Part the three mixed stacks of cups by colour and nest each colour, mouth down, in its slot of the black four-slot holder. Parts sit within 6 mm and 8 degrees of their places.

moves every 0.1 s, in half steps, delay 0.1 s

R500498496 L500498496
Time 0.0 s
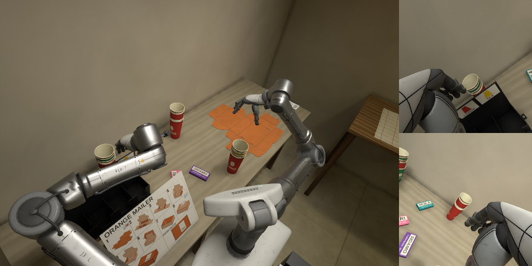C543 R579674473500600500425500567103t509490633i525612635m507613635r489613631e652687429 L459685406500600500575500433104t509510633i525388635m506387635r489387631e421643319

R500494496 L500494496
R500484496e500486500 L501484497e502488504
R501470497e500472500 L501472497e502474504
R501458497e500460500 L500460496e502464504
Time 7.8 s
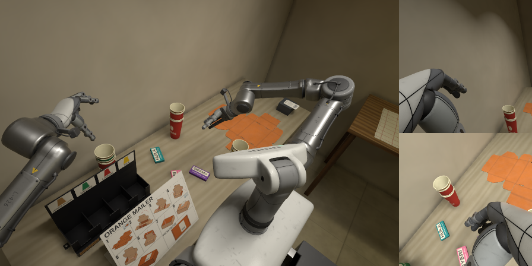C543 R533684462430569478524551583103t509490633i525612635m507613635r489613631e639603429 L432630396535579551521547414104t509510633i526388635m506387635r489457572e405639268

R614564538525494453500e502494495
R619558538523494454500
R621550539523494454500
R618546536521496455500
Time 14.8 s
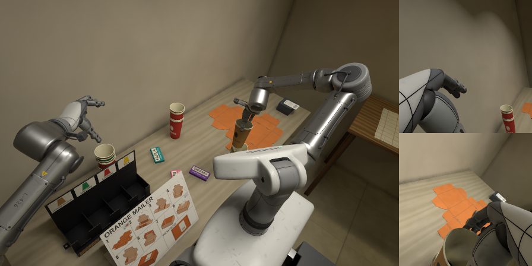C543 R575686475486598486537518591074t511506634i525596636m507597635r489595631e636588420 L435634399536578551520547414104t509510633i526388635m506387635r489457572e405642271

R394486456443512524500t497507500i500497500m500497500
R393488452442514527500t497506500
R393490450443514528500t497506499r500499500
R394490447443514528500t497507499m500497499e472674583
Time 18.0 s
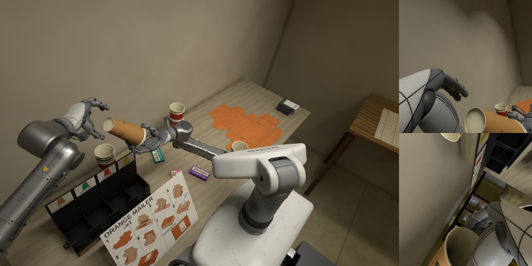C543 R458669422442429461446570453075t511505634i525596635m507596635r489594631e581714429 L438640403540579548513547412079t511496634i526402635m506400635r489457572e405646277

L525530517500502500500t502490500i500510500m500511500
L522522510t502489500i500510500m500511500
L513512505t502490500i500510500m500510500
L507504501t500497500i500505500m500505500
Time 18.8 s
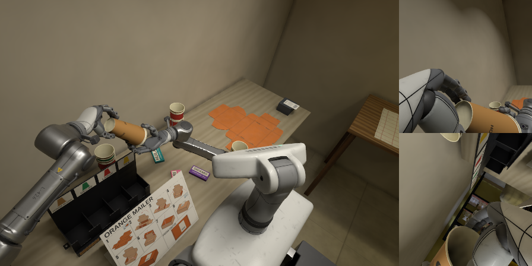C543 R458669422442429461446570453075t511505634i525596635m507596635r489594631e581714429 L442646407540579547511547412051t513483634i526417635m506415635r489457570e406650280

Lt500493499i499504500m500504499r500500497
Lt500493499r500500497
Lt500493500r500500497
Lt500494500r500500497
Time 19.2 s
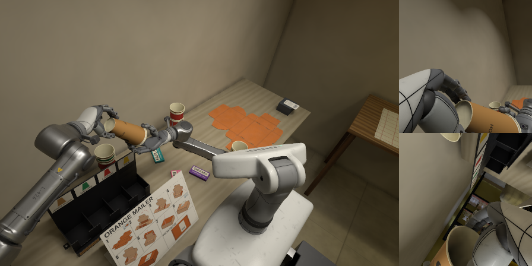C543 R458669422442429461446570453075t511505633i525596635m507596635r489594631e581714429 L442646407540578547511547412050t513483634i525418635m506415635r489457566e406650280

hold
Rt500501500m500499500 L501498497t500493500r500499498
Rt500499500m500500501 L501496497t500493499r500499498
R501496497i500501500m500501500r500501500 L500494496
Rt500499500 Lt500494499r500499499
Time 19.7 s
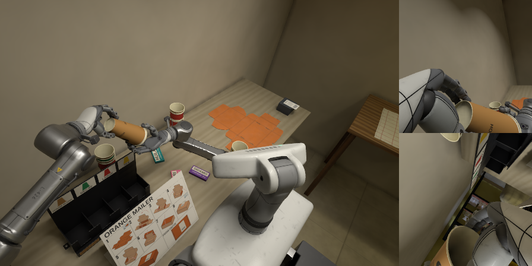C543 R458669422442429461446570453077t511503633i525597635m507597636r489594631e581714429 L442646407540579547511547412049t513482634i525418635m506416635r489456563e406650280

Rt500499500i500502500m500502499r500502500
Rt500499500i500502500m500502500r500502500 Lt500494500r500499499
R504500498t499495500i500505500m500505500r500506500 L498494496t500494500m500503500
R507504501t499493500i500508500m500508500r500511500 L494488492t500493499i500505500m500504500
R519510507502500499500t499491500i500510500m500510500r500511500 L488488483t500493499
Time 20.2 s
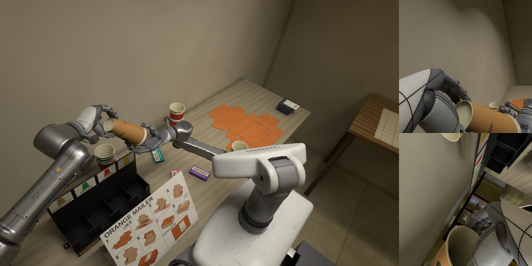C543 R458669422442429461446570453085t510500633i525602635m507601635r489599631e582714429 L441645407541578547511547412048t513482634i525418635m506416635r489454562e405649279

R534514517506498495500t499491499m500510500r500509500 L480494476498502505500t500493499
R554512528513496485500i500505499r500507500 L474514463496506511500t500492499
R577508539522492477500t500498500 L472540453492510517500t500492499
R597504548530490469500e591402570 L471568445490512522500t500493499e504496450
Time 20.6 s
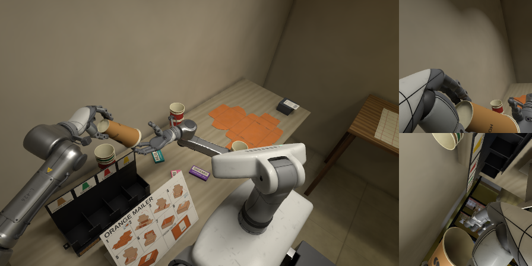C543 R467672426438436456452576456103t509490633i525611635m507612635r489612631e593707435 L436646401538581544507545411047t513482634i526419636m506417635r489454562e405646272

R610500553536488464500 L468588440487512526500t499493499e505504449
R615496555540486462500 L466598436486514528500t499493499e507508453
R616494557540484462500 L466602434486516528500t499493499e508510455
R615494555541484464500 L467604434486516528500t499493499
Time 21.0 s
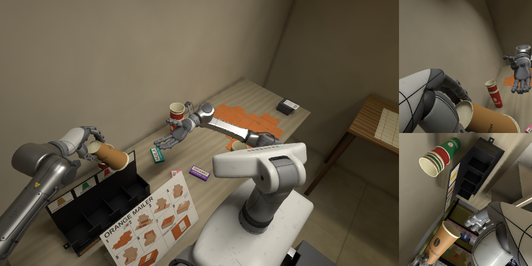C543 R486674435430463440474593472103t509490633i525612635m507613635r489613631e609688444 L430663390527589536492539408047t513481634i526419636m506417635r489454562e406647263

R613494554541486466500 L468602435486514528500t499493499
R613492554544486467500 L468602435486514528500t499493499
R614492553546484466500 L466602436486514528500t499492499i500505499m500504499
R614494551546484466500 L468604435486514528500t499493499m500505499
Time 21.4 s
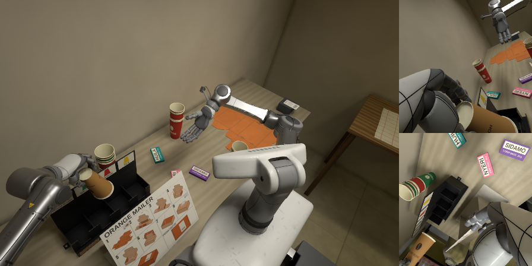C543 R513675448432506427504600504103t509490633i525612635m507613635r489613631e626657448 L421688375509597524474526407046t513481634i526420636m506417635r489454562e409651251

R611494550547486468500 L466602436486514528500t499493499
R611494550549486469500 L467602442486514526500t499492499
R612494548552486470500 L465598457488512523500t499492499m500503500
R605494542550488470500e536362453 L465584476492508517500t499492499
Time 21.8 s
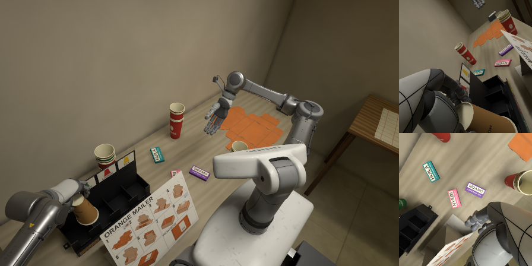C543 R537675459445545430525589538103t509490633i525612635m507613635r489613631e637633442 L413710363492599515460511409045t513481634i526421635m506418635r489454562e411656246

R586496533542488476500e508322441 L473558493495504509500t499492499
R572496527537490479500e484316435 L477542504498502505500t499493499m500504499
R574496528539492480500 L477536506t499493499
R590494534547490478500 L482528508499500503500t499493499
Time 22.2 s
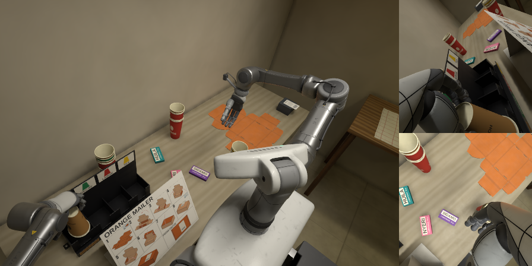C543 R554677467460572443534569564103t509490633i525612635m507613635r489613631e636597428 L407722362487598513457506410045t513481634i526421635m507418636r489454562e411661248

R605498538553488476500 L488518508t499492499
R608504539555490475500 Lt499492499
R597518535553490476500 Lt499493499
R573538526544490480500e485472481 L502498499t499493499
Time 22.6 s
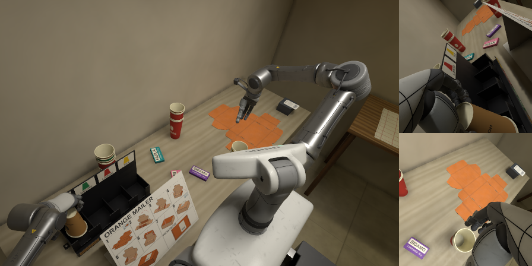C543 R576678476477593472537535586103t509490633i525612635m507613635r489613631e633580413 L404726363486598512457505410044t514480634i526421635m507418635r489454562e411662250

R547562516533492485500e493506514 Lt499493499
R523586507524496491500e498536545 Lt499493499
R508602503517498494500 Lt499493499
R501610497515498495500 Lt499493499
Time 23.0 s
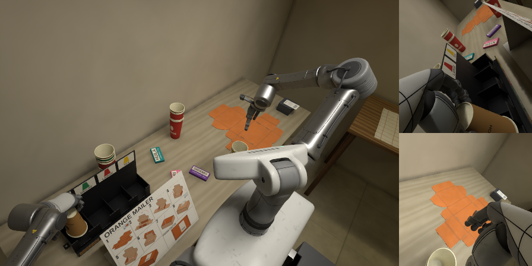C543 R585690480487599491535513593103t509490633i525612635m507613635r489613631e633581416 L404726364486598513457505410044t514480634i526421635m507418635r489454562e411662250

R500608496514498496500 Lt499493499
R498598496512498497500 Lt499493499
R498580496510498498500 Lt499493499
R498556495508500498500 Lt499493499
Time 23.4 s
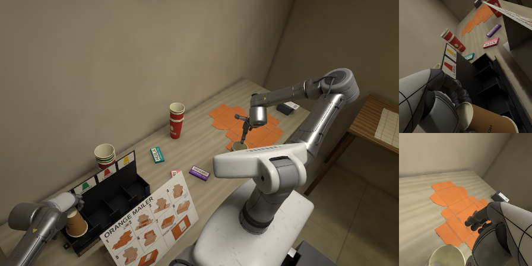C543 R585714480490600500533503594103t509490633i525612635m507613635r489613631e637602430 L405726364486598512457505410044t514480634i526421635m507418635r489454562e411662250

R498534495 Lt498493499
R498516496 Lt498493499
R499504498502500499500 Lt498493499
Lt498493499
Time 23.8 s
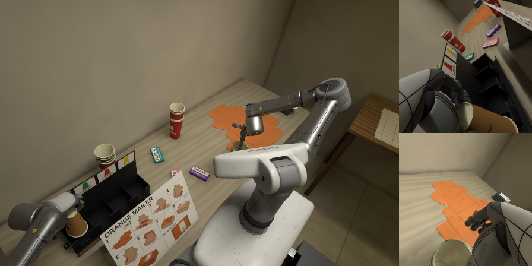C543 R585720480491600503533501594103t509490633i525612635m507613635r489613631e638608433 L405726364486598512457505410044t514480634i526421635m507418635r489454562e411662250

Lt498493499
R501500497 L499500498t498493499
R503508497 L493502503499500498500t498493499
R503520497 L487508510498500496500t498493499
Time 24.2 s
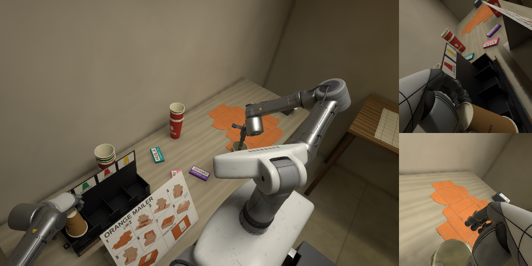C543 R585721480491600503533500594103t509490633i525612635m507613635r489613631e638609433 L404726364486598512457505410044t514480634i526421635m507418635r489454562e411663251

R503530497 L483518516498500495500t498493499
R501536497 L483532516496500495500t498493499
R501536497 L489550509t498493499e499522527
R501532497 L496564502t498493499
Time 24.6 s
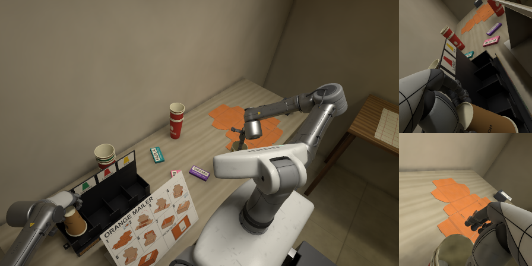C543 R585727480491600503533500594103t509490633i525612635m507613635r489613631e639614434 L401732367489599510457504410044t514480634i526421635m507418635r489454562e410665256

R502522495 L501570497t498493499
R502512495 L503568497t498493499
R500506496 L501556497t498493499
L500540496t498493499
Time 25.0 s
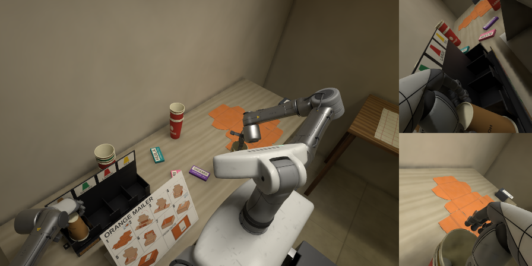C543 R585732480491600503533500594103t509490633i525612635m507613635r489613631e640621436 L401747367489599510457504410044t514480634i526421635m507418635r489454562e412673259

L501524497t498493499
L501512497t498493499
Lt498493499
R501496497 Lt498493499
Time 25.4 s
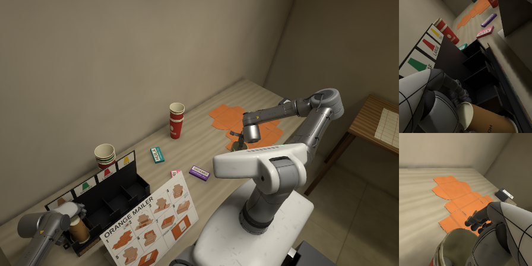C543 R585732480491600503533500594103t509490633i525612635m507613635r489613631e640621436 L401751367489599510457504410044t514480634i526421635m507419635r489454562e413675259

Lt498493499
Lt498493499
Rt500503501i500494501m500497500r500498500 Lt499495500i500502500m500502500
R500500500499500498500t501507501i500491501m500494500r500494500 L499500498t500499500i500501500m500501500
R500502500t501509500i500489500m500491500r500491500 L499502498t500501500i500499500m500499500
Rt502510500i500495500m500490500r500490500
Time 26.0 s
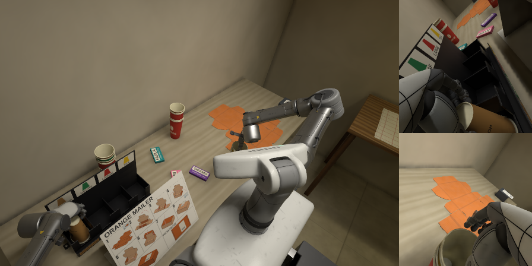C543 R585732480492600503533500594098t509494634i525606636m507610635r489610631e640621436 L401751367489599510457504410045t513481634i526421635m507418636r489454562e413675260

Rt501504500i500496500m500495500r500495500 L501498497t500501500i500499500m500499500
Rt500501500i500499500m499500500r500495500 L501494497i500499500m500499500
Rt500505500i500496500m500499500r500495500 L501486497t499503500i500496500m500496500
Rt500509501i500495501m500498500 L501468497t499507500i500491500m500493500r500501504
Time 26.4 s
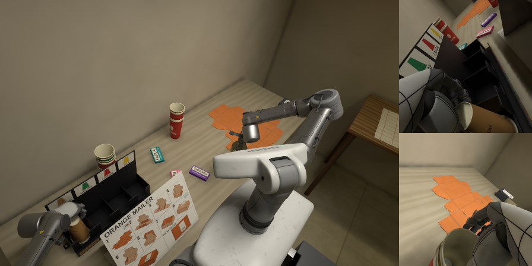C543 R585733480492600502533500594086t510499634i525601635m506603635r489600631e641622436 L401751368489599510457504410049t513483634i526419635m507416636r489454562e413675259

Rt500508501r500499500 L503448497t499509500i500489500m500491500r500501506
Rt500509501i499495500m500497500r500499500 L506432493t498510500i499488500m500490500r500501506
Rt500508500 L508428490i499492500r500501505
Rt500508500m500497500 L508438490
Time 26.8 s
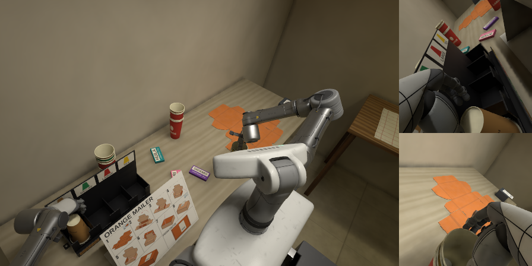C543 R585733480492600502533500594083t510501634i525599635m507602635r489598631e641621436 L401739367489599510457504410072t511494634i526405636m507405636r489456568e411669256

Rt500507500 L509456491i500498500r500500502
Rt500507501 L506478495m500499500r500500501
R501494497t500507501i500496501r500498500
R501484497t499507501r500499500
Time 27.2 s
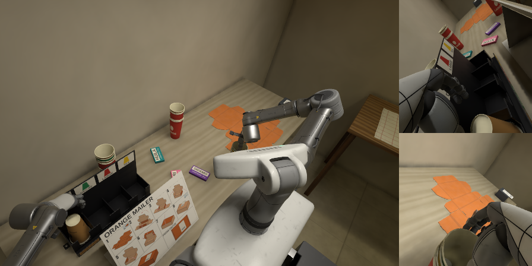C543 R585733480492600502533500594082t511502634i525599635m507602635r489598631e640621436 L403732366489599510457504410077t511496634i525402636m507403636r489456571e411666255

R501470497t499507500r500499500
R501450497t499506500
R500440496t499506500i500495500
R498446496t499507500m500497500
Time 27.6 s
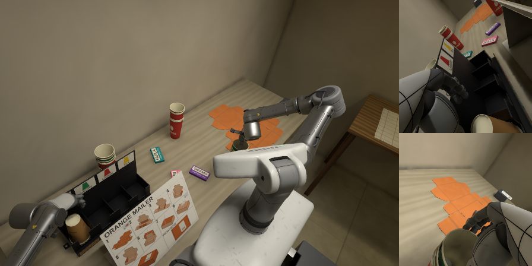C543 R585725480492600503533500594080t511503634i525599636m507601635r489598631e639612434 L403732366489599510457504410077t511496634i525402636m507402636r489456571e411666255

R499462498t499507500i500495500r500499500
R501480497t499507500
Rt499506500r500499500
Rt499506500
